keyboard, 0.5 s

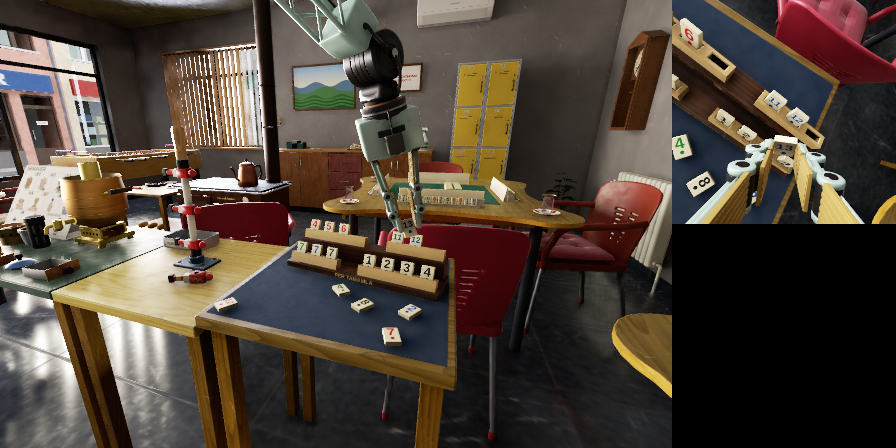R 163 196 689, 27 95 14, 96 -27 -1, 28. Base. Camera 370, 0 29 96, 100 1 0

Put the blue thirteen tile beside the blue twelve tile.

> d67 f26 w18 i15 e22 j10 x4
